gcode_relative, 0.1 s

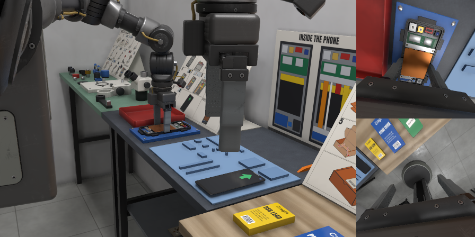R 319 -161 1061, 0 0 -100, -31 -95 0, 110. L 477 554 809, 0 0 -100, 12 -99 0, 65. Base. Camera 135 -508 1188, 34 89 -30, 94 -35 1

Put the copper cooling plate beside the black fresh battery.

T2 G91 G1 X0.0 Y0.0 Z0.0 A0.1 B-0.2 C-0.3 S63.2
